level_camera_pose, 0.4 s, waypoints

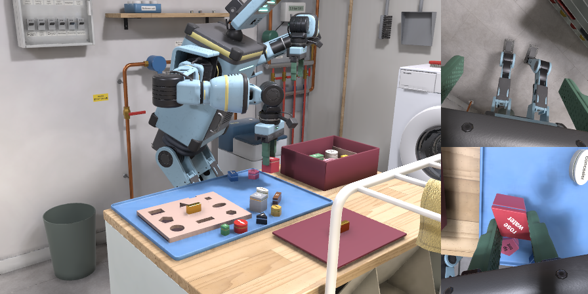R 152 447 1361, 0 100 0, -54 0 -84, 29. L 323 263 1936, 0 100 0, -39 0 -92, 110. Base. Camera 535, 0 29 96, 100 0 0
R538612590500600500446500416029 L581566734500600500461500408110 B500500500

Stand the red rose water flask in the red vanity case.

R572594592500600500489500401023
